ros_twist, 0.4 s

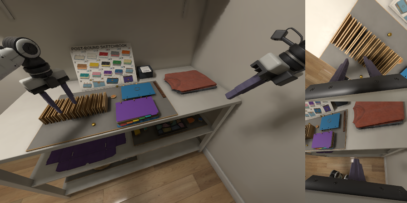R 458 -343 186, 31 33 -89, 10 -94 -31, 0. L 546 388 95, 0 0 -100, 86 -52 0, 60. Base. Camera 154 -6 439, 75 -5 -66, -7 -100 0

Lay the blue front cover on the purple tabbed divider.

right_twist: {linear: {x: 0.000, y: 0.000, z: 0.000}, angular: {x: 0.00, y: 0.00, z: 0.00}}
right_gripper: {position: 0.000}
left_twist: {linear: {x: 0.000, y: 0.000, z: 0.001}, angular: {x: 0.00, y: -0.01, z: 1.80}}
left_gripper: {position: 0.060}
cmd_vel: {linear: {x: 0.000, y: 0.000}, angular: {z: 0.000}}
